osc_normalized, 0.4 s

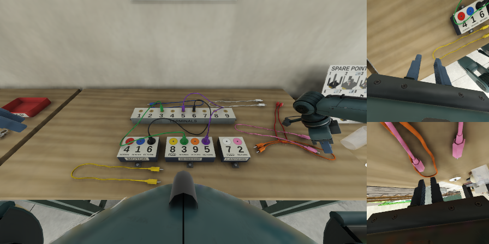R 360 -537 38, -37 -59 -71, 84 -54 1, 13. L 323 419 211, 25 -22 -94, -66 -75 0, 30. Base. Head 0 46. Camera 110 0 433, 70 0 -72, 0 -100 0

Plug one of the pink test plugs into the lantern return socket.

[0.001, -0.031, -0.105, 0.000, 0.000, 0.000, 1.00, 0.000, 0.000, 0.000, 0.000, 0.000, 0.000, 0.46, 0.000, 0.000, 0.000, 0.000, 0.000]
